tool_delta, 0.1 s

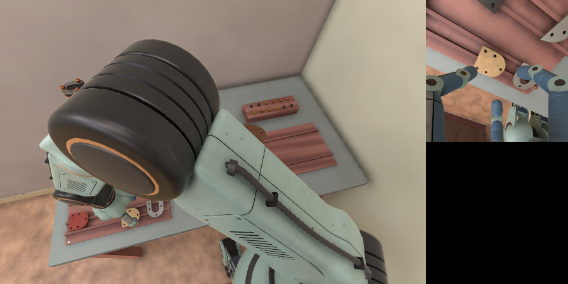R -270 660 138, 1 100 0, 97 -1 24, 63, tips 0 -40 146, 34 20 147, -34 20 147. Base. Head -14 60. Camera 747, 0 86 50, 100 0 0

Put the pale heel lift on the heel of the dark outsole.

R498490523501500498501t500499500i500500500m500500500 B500500500
